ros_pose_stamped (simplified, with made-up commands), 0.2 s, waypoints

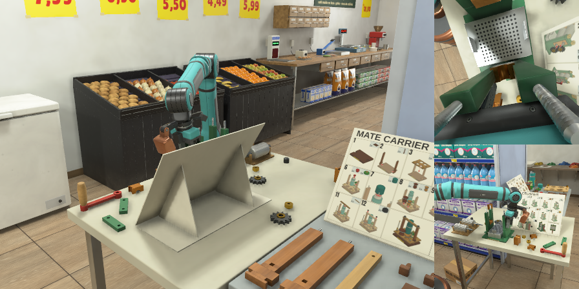R 676 -386 921, -6 17 -98, 94 35 0, 45. Base. Camera 1889 -863 1401, -85 42 -31, 44 90 0
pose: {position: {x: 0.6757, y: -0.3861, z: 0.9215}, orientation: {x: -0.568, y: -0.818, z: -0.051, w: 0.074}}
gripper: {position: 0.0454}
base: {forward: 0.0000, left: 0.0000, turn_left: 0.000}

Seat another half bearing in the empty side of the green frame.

pose: {position: {x: 0.6751, y: -0.3855, z: 0.9189}, orientation: {x: -0.568, y: -0.818, z: -0.051, w: 0.074}}
gripper: {position: 0.0584}
base: {forward: -0.0001, left: 0.0001, turn_left: 0.000}
